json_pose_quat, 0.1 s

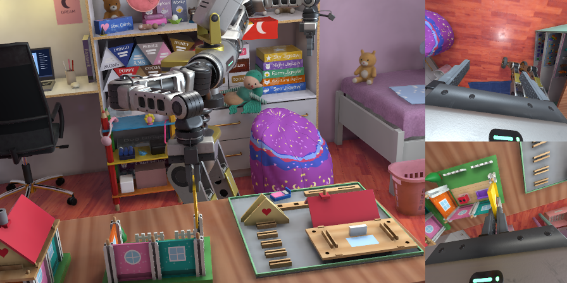R 159 -666 1040, 2 -5 -100, 96 29 0, 5. L 362 420 1151, 0 0 -100, 0 -100 0, 110. Base. Camera 518 -1765 1608, -25 90 -36, 97 24 -6
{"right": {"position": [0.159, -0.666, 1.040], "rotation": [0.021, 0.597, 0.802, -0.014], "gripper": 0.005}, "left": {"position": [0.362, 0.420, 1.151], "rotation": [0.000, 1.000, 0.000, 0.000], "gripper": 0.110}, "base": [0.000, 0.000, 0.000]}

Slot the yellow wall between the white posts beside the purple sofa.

{"right": {"position": [0.159, -0.666, 1.032], "rotation": [0.022, 0.598, 0.801, -0.015], "gripper": 0.000}, "left": {"position": [0.363, 0.420, 1.151]}}
